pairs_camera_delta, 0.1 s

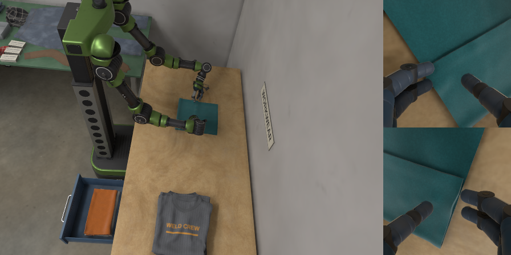R 4 -3 1926, -10 27 96, 23 94 -24, 33, tips 0 -26 145, 12 24 146, -12 24 146. L 38 -209 2070, -9 79 60, -59 45 -67, 33, tips 0 26 146, 12 -24 147, -12 -25 147. Base. Camera 2432, 10 -56 -82

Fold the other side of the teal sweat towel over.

R: position x=+8 y=-2 z=-1 rotation rx=-1.0 ry=+1.1 rz=+3.4 grip=-1 thumb thumb_x=+0 thumb_y=+0 thumb_z=+0 index index_x=+0 index_y=+0 index_z=+0 middle middle_x=+0 middle_y=+0 middle_z=+0 | L: position x=+7 y=-1 z=-1 rotation rx=+1.3 ry=-2.8 rz=-2.8 grip=+1 thumb thumb_x=+0 thumb_y=+1 thumb_z=+0 index index_x=+0 index_y=+0 index_z=+0 middle middle_x=+0 middle_y=-1 middle_z=+0
